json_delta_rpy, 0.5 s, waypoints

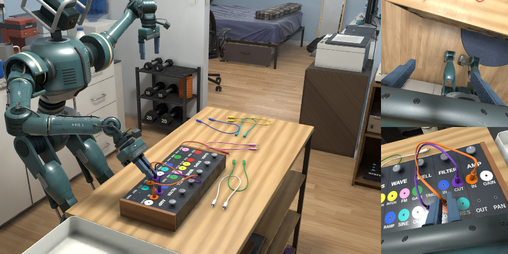R 662 -293 899, 72 2 -69, 3 -100 1, 11. L 331 251 1152, 0 0 -100, 0 -100 0, 110. Base. Camera 1331 -1335 1621, -41 82 -41, 89 45 1

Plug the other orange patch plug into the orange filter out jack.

{"right": {"position": {"x": -1.0, "y": 0.5, "z": -1.7}, "rotation": {"roll": 0.4, "pitch": 2.1, "yaw": 0.0}, "grip": 0.00}, "left": {"position": {"x": -0.1, "y": -0.1, "z": -0.3}}}
